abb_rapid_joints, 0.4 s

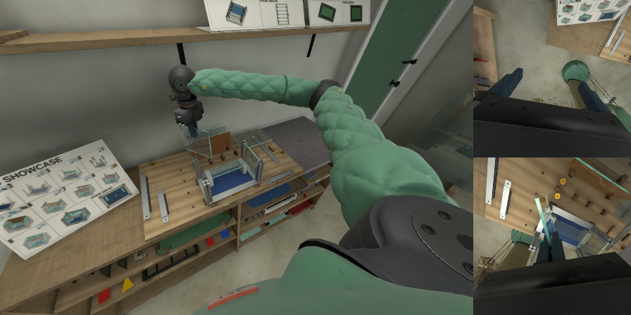R joints 86 43 -80 115 -90 98 33, 693 -124 1164, 0 0 -100, 62 -79 0, 4. L joints 24 112 -3 114 118 -101 21, 496 602 1434, 0 0 -100, 0 -100 0, 110. Torso joints 780. Base. Head -27 43. Camera 135 -34 1544, 64 -33 -69, -45 -89 1
T_ROB_R: MoveAbsJ [86.2,43.0,-79.9,114.7,-90.0,97.5,33.4], vmax, fine, tool0;
T_ROB_R: g_MoveTo 3.7;
T_ROB_L: MoveAbsJ [24.4,112.2,-2.8,113.7,118.2,-101.4,21.2], vmax, fine, tool0;
T_ROB_L: g_MoveTo 110.0;
Set_torso [780.2];
Set_base [0.0,0.0,0.0];
Set_head [-26.9,43.3];

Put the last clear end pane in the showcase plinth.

T_ROB_R: MoveAbsJ [86.0,43.1,-79.3,122.3,-88.7,98.0,75.8], vmax, fine, tool0;
T_ROB_R: g_MoveTo 0.0;
T_ROB_L: MoveAbsJ [24.3,112.1,-3.0,113.8,118.0,-101.1,21.3], vmax, fine, tool0;
Set_torso [782.8];
Set_head [-26.8,43.3];
